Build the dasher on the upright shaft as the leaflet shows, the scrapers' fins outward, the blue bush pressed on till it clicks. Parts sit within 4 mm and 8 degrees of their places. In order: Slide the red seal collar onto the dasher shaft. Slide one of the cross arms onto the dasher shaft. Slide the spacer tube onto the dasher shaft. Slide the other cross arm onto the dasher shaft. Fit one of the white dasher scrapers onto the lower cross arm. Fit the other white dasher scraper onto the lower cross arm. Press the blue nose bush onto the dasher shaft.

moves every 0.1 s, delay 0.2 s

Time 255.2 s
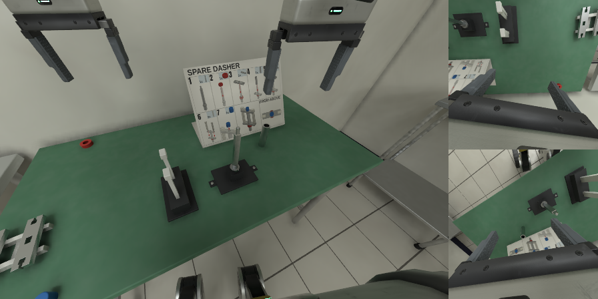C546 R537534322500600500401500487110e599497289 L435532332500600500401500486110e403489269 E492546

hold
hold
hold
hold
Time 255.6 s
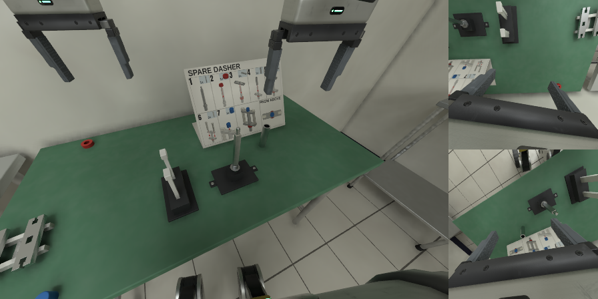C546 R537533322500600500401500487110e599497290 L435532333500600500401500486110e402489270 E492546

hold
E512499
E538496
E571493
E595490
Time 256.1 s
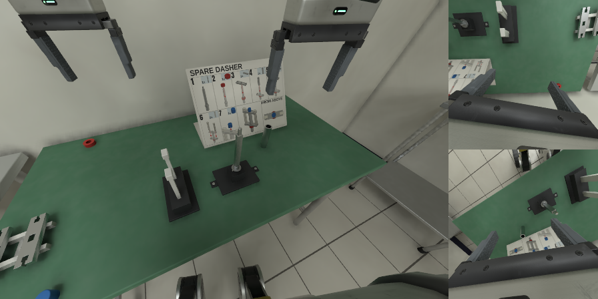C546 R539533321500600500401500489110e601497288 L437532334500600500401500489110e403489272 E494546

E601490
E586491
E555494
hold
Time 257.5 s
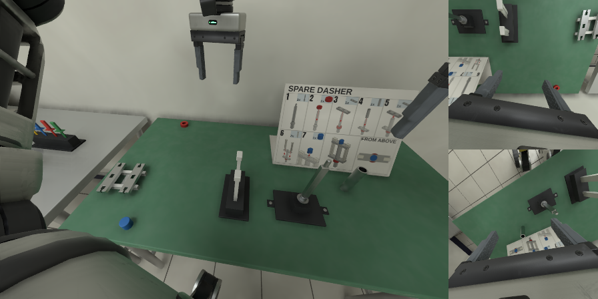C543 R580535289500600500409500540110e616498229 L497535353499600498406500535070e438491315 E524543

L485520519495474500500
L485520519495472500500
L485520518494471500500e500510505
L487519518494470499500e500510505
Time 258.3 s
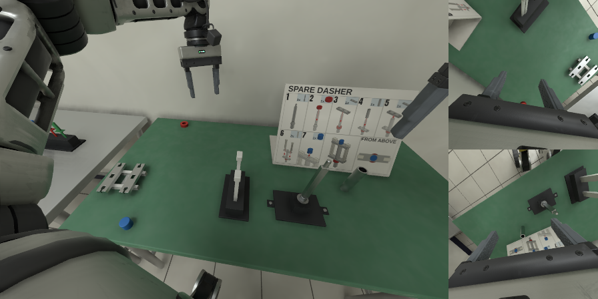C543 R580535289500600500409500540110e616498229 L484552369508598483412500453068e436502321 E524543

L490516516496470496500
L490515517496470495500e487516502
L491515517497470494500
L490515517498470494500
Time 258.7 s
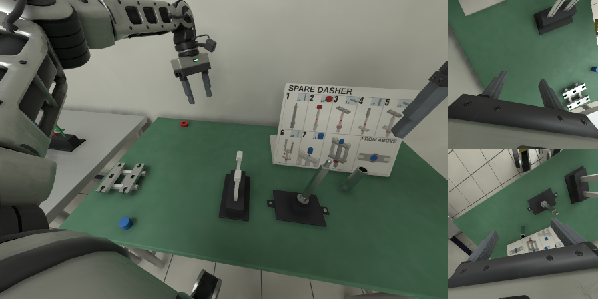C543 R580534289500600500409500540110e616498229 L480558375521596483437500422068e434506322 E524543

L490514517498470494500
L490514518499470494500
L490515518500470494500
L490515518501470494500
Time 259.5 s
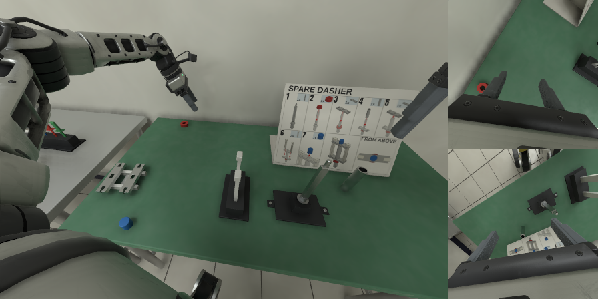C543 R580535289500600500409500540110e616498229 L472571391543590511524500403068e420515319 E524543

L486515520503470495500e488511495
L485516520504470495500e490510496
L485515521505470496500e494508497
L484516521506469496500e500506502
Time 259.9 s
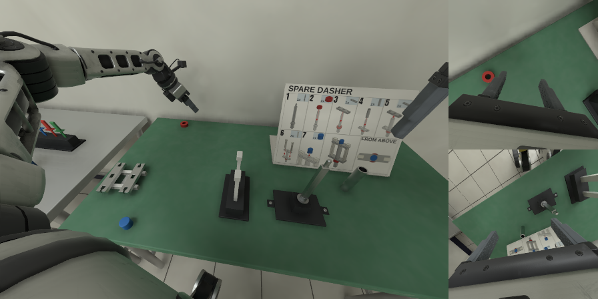C543 R580535289500600500409500540110e616498229 L466578400540585534565500424068e414519317 E524543

L483517521506469497500e503507503
L482518522506470497500e508509506
L481519522506470498500e514511510
L480519522506471499500e517512510
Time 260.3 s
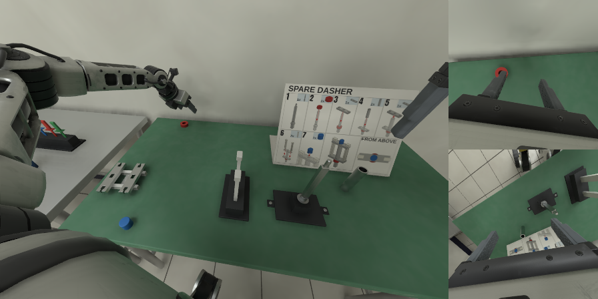C543 R580535289500600500409500540110e616498229 L459585409524580556592500460068e413522317 E524543

L480518522506473500500e521516512
L481518520505477500500
L483517517503481500500
L486512513502486501500
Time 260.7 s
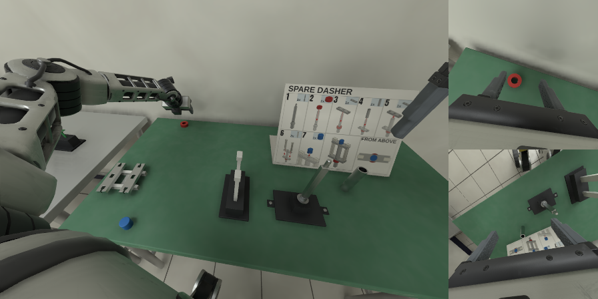C543 R580535289500600500409500540110e616498229 L450594420496573568600500506068e422530323 E524543

L491508509502491501500
L495504505
L498502501501498500500
hold
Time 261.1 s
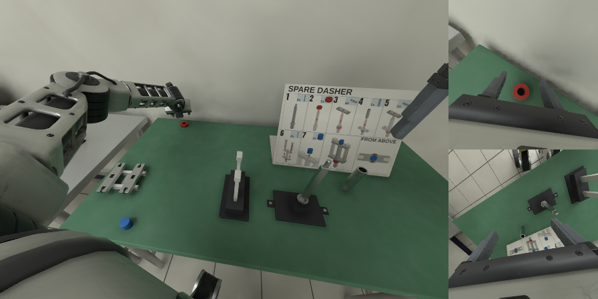C543 R580535289500600500409500540110e616498229 L445599425484571569597500523068e428534325 E524543

L500500500500500500500
hold
hold
hold
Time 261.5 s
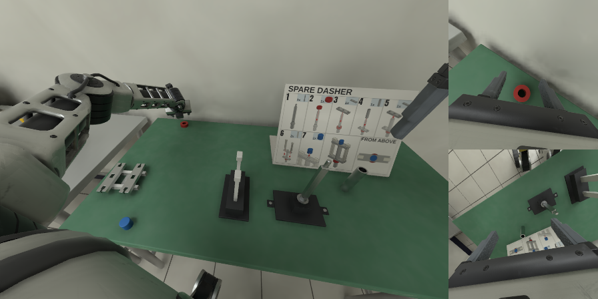C543 R580535289500600500409500540110e616498229 L444600425483571569597500525068e429534325 E524543

L503501496
L507503491
L506509491
L504515494
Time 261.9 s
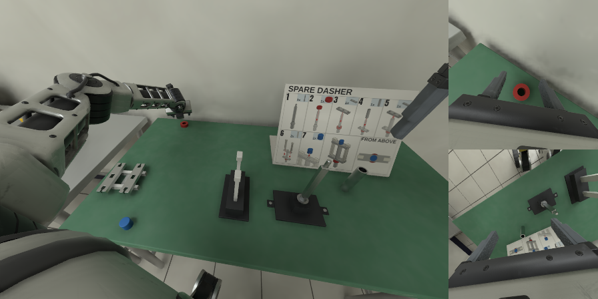C543 R580535289500600500409500540110e616498229 L446600423483570569597500524068e428534325 E524543

L503520497
L501519500
L500516500
L500512500
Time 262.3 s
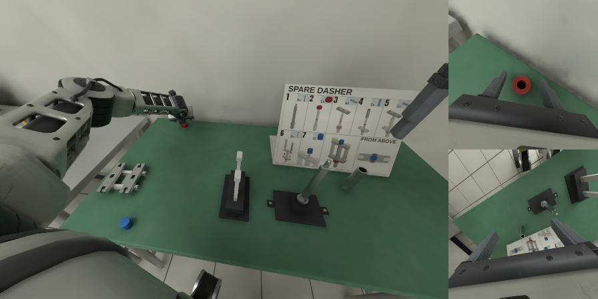C543 R580535289500600500409500540110e616498229 L447607422483571569597500524068e429536325 E524543

L500507500
hold
hold
hold
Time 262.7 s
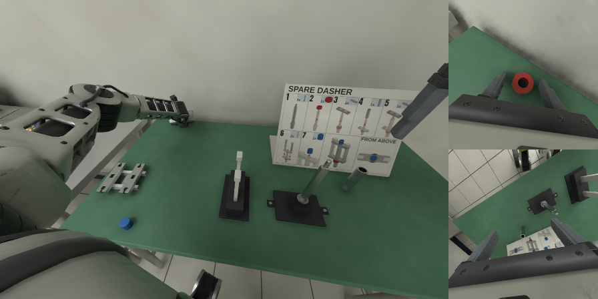C543 R580535289500600500409500540110e616498229 L447611422483571569597500524068e431539325 E524543

L500499500499500500460
L500500500499500500460
L500500500500500500460
L500500500500500500490
L500496500500500500490
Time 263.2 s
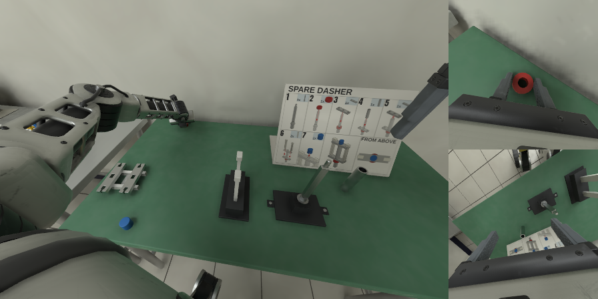C543 R580535289500600500409500540110e616498229 L447611422483571568597500524040e431539325 E524543

L500487500500500500490
L502481498
L506479494500502500500
L513480487500505500500
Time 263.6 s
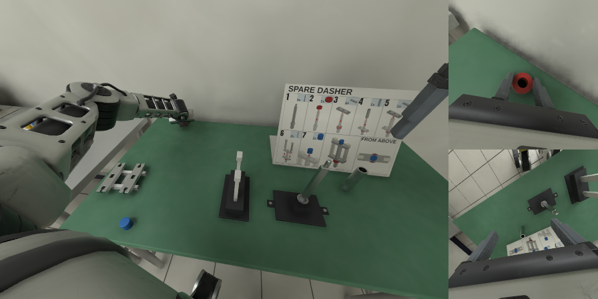C543 R580535289500600500409500540110e616498229 L447607422483571568597500524040e429536325 E524543

Re500500499 L521480479500508500500e483481494
L527481473500510500500e482480492
L531482469500513500500
L532483468500514500500
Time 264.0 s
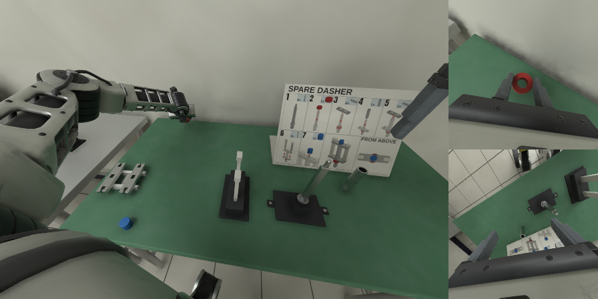C543 R580535289500600500409500540110e616498229 L453599416488571570598500517040e423531323 E524543

L532484468500515500500
L532485469500516500500
L531486469499517500500
L531486470499517500500e492490494
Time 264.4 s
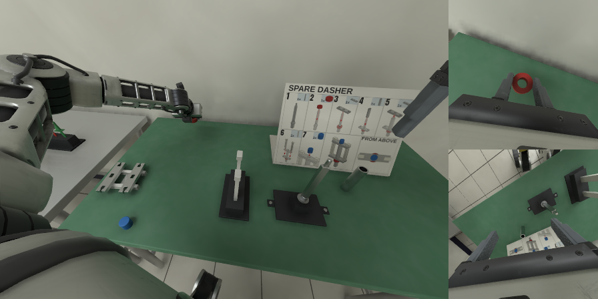C543 R580534289500600500409500540110e616498229 L468590400504570571600500494040e414524318 E524543

L530487470500517500500
L529487470500517500500
L529488471500517500500
L529488472500517500500
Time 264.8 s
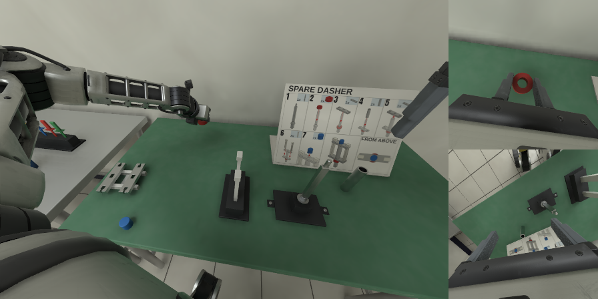C543 R580535289500600500409500540110e616498229 L481585387522571567595500469040e410522315 E524543

L528488471499517500500e497493497
L528488471499518500500e499491498
L528488471500518500500e501492499
L527489471500517499500e503493500
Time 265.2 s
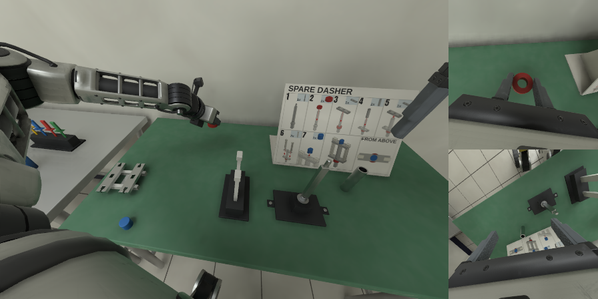C543 R580535289500600500409500540110e616498229 L492580376536571560586500448040e409520314 E524543

L527489471500517499500e502492500
L527488471500517500500
L527488470499518500500
L528488470499518500500
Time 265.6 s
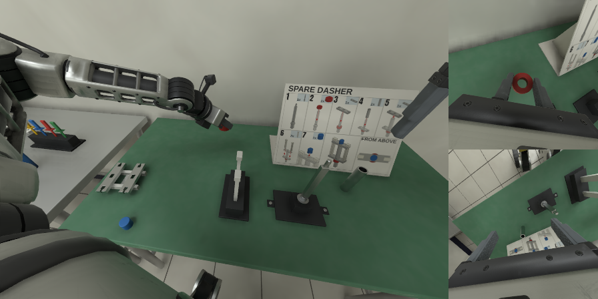C543 R580535289500600500409500540110e616498229 L506574361553571547567500425040e411516315 E524543

L528489469500517500500
L527488468500517500500e513489504
L527487468500517499500e514488504
L528488468500517500500
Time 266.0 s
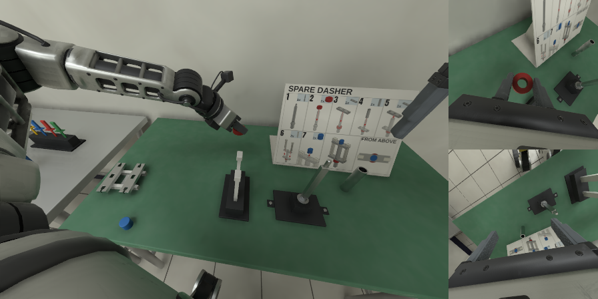C543 R580535289500600500409500540110e616498229 L516570350562571533547500412040e414513316 E524543

L529488467500517500500
L529488466499516500500
L529487465499515499500
L530487465500515499500
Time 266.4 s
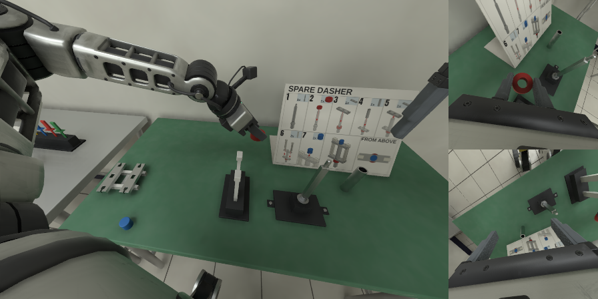C543 R580535289500600500409500540110e616498229 L530564333569571514520500402040e423508319 E524543

L531487464500515500500e529491506
L529487466500513500500
L526488469500510500500
L521490475500507499500
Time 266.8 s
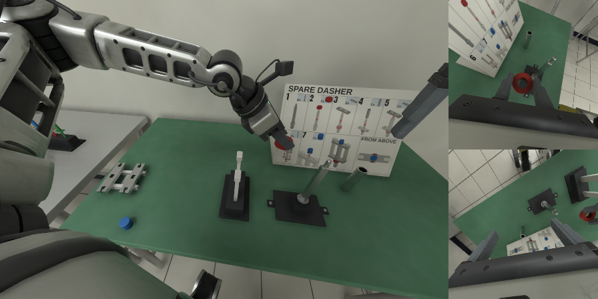C543 R580535289500600500409500540110e616498229 L542559320571571500500499400040e432506321 E524543

L515493482500505499500
L509496490500503500500
L504498496
hold
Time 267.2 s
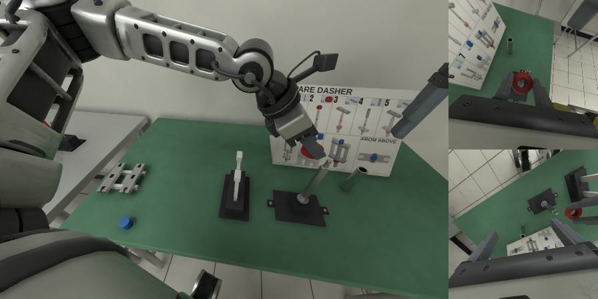C543 R580535289500600500409500540110e616498229 L551554308570571492488500401040e442503322 E524543

hold
hold
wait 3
L504501498
L509501497
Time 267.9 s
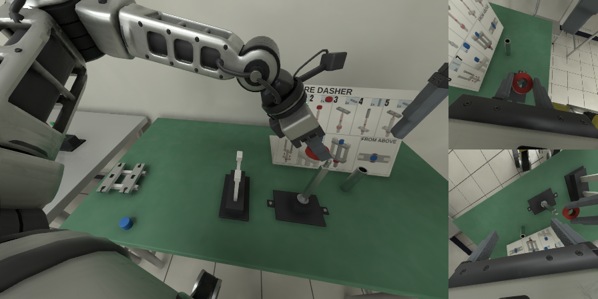C543 R580535289500600500409500540110e616498229 L552554307570571491487500401040e443503322 E524543

L514502496
L515502495
L512502496
L509502497
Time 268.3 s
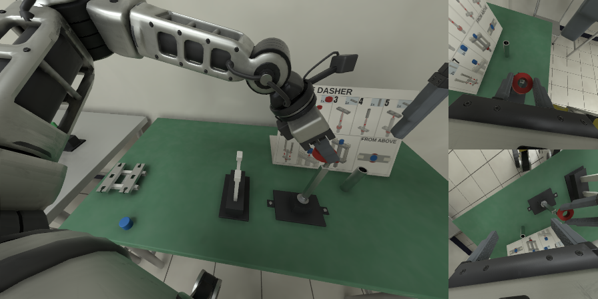C543 R580535289500600500409500540110e616498229 L557554306570571491487499401040e447502322 E524543

L505505499
L502509499
L500511500e503500500
L499511500
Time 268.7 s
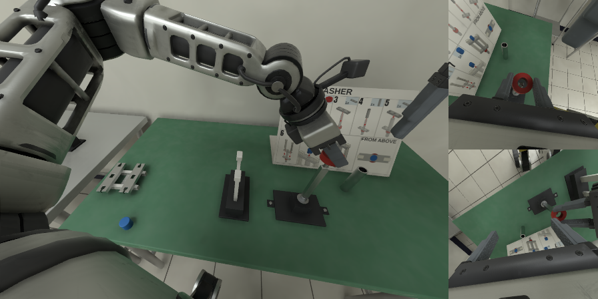C543 R580535289500600500409500540110e616498229 L560556305570571491488500401040e452502322 E524543

L500510500
L500511500
L500512500
L500513499
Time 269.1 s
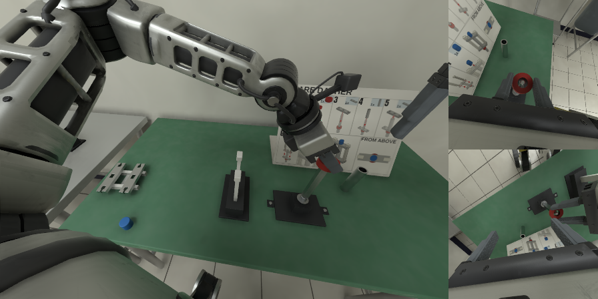C543 R580535289500600500409500540110e616498229 L560561305570571491488500401040e453503323 E524543

L500516499
L500522500
L500529500
L500534501e509512503
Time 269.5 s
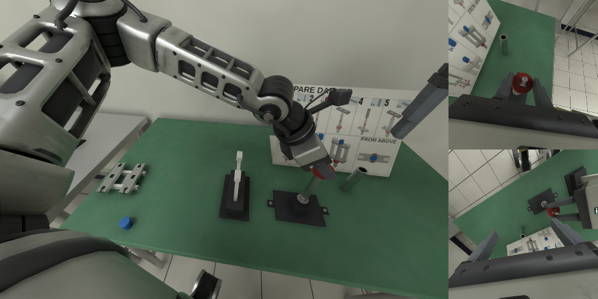C543 R580535289500600500409500540110e616498229 L560568305570571491488500401040e454505323 E524543

L500536500
L500535500
L500530500500500500500
L500524500
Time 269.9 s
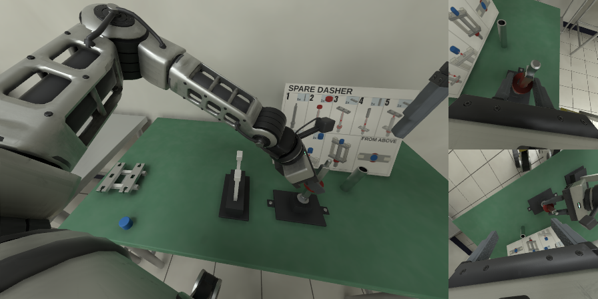C543 R580534289500600500409500540110e616498229 L560584305570571491487499401040e459513326 E524543

L500517500
L499513500
L499511501
L500509501
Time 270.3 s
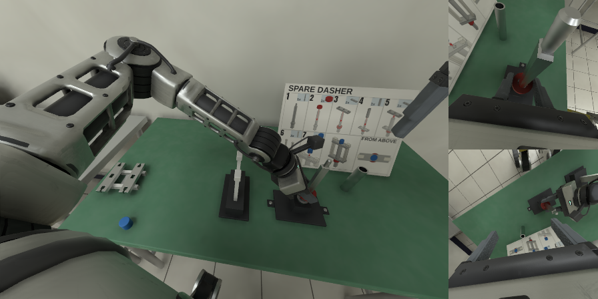C543 R580534289500600500409500540110e616498229 L560592305570571491487499401040e459520327 E524543

L499512500
L501509500e504503500
L500505500e502501500
hold
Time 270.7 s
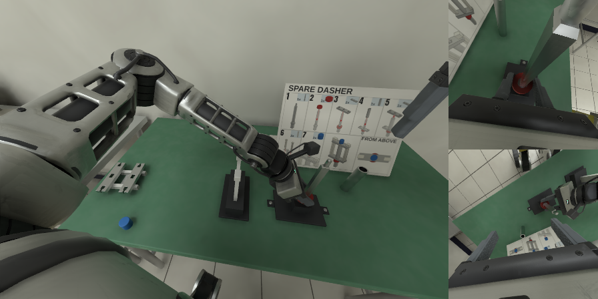C543 R580534289500600500409500540110e616498229 L560597305570571491487499401040e459525328 E524543

hold
hold
L500501500500500500525
hold
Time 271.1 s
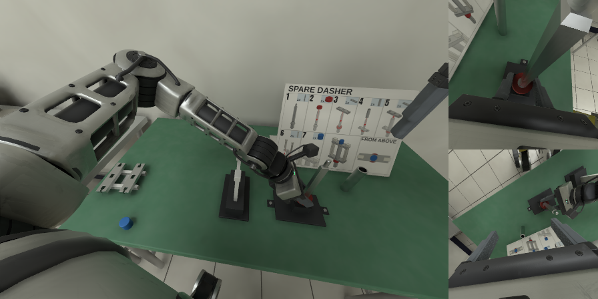C543 R580535289500600500409500540110e616498229 L560597305570571491487500401040e460525328 E524543

L500500500
hold
R499500497 L497497500
R497500491 L491491501
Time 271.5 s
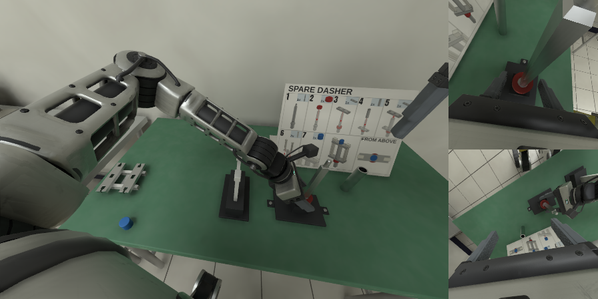C543 R580535289500600500409500540110e616498229 L560598305570571491487500401065e460525328 E524543

R494500484 L483485502
R492500478 L477481503
R492500475 L476477509500497501500
R492499475 L478476517500492502500e475476495
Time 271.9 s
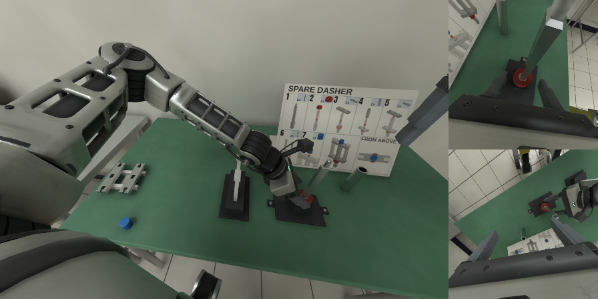C543 R578535284500600500409500540110e617498227 L554593306570571491487500401065e455522328 E524543

R493500479 L481477528500486503486e478479494
R495500485 L486479540500481504500e484482494
R497500491 L488481548500478504500e489485494
R499500496 L485484550499476505500
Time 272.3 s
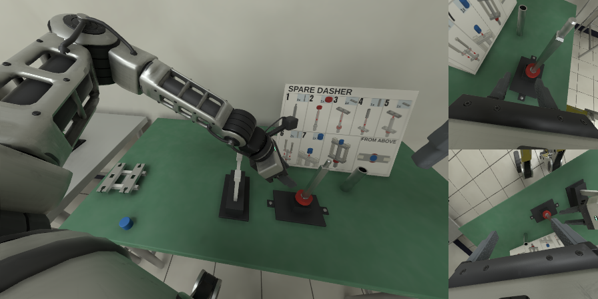C543 R575535274500600500409500540110e619499221 L545583315569573502503500400051e444513326 E524543

L478488546498474505500
L469492540498473505500
L461499532498473505500e483496495
L456506523498473505500e482498495
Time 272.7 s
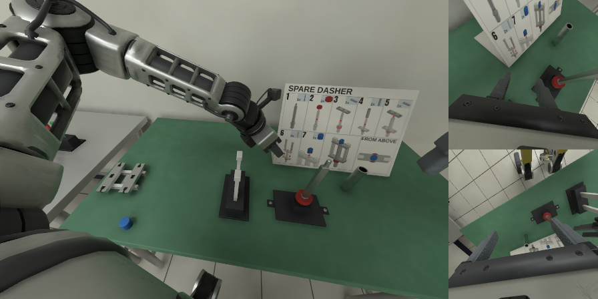C543 R575534272500600500409500541110e619499219 L535576338556578527544499410051e437507323 E524543

L454512515498473504500e481501495
L451517509497474504500e480505495
L451520504496475504500e479510496
L452522500496476503500e476519497
